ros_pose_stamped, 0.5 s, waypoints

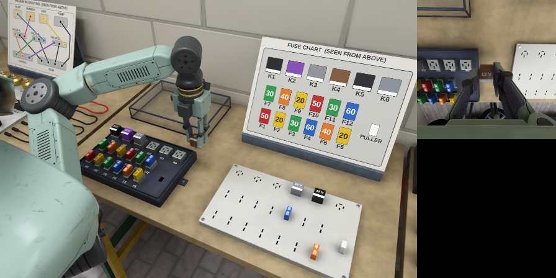R 633 -42 110, 0 -1 -100, 2 -100 1, 27. Base. Camera 80 -411 675, 65 39 -65, 47 -88 -5
pose: {position: {x: 0.6330, y: -0.0421, z: 0.1104}, orientation: {x: 1.000, y: 0.010, z: 0.000, w: 0.004}}
gripper: {position: 0.0269}
base: {forward: 0.0000, left: 0.0000, turn_left: 0.000}

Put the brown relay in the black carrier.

pose: {position: {x: 0.6245, y: 0.0806, z: 0.1032}, orientation: {x: 1.000, y: 0.010, z: -0.002, w: 0.001}}
gripper: {position: 0.0001}
